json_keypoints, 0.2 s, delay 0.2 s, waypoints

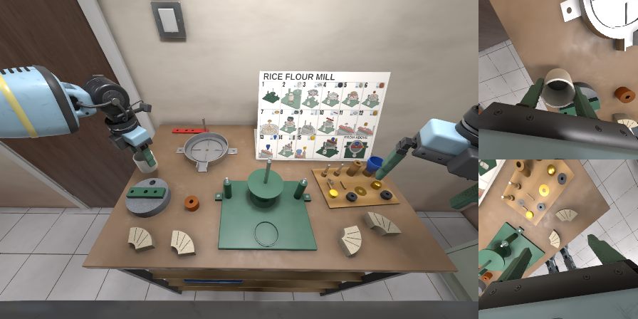R 369 -340 202, 0 0 -100, -53 -85 0, 110. L 556 300 82, 0 -1 -100, -54 -84 1, 55. Base. Head 0 47. Camera 183 0 475, 68 0 -73, 0 -100 0
{"right": {"points": [369.2, -340.7, 321.6, 403.0, -285.1, 201.7, 334.6, -395.6, 201.5]}, "left": {"points": [555.5, 301.1, 201.6, 535.3, 268.4, 81.8, 576.3, 331.8, 81.4]}, "base": [0.0, 0.0, 0.000], "head": [0.000, 0.819]}

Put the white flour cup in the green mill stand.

{"right": {"points": [368.5, -340.5, 321.3, 402.9, -285.1, 201.5, 335.0, -395.9, 201.2]}, "left": {"points": [507.9, 215.1, 231.5, 482.1, 189.4, 111.7, 533.4, 239.3, 111.3]}, "base": [0.1, 0.0, 0.000], "head": [-0.001, 0.816]}
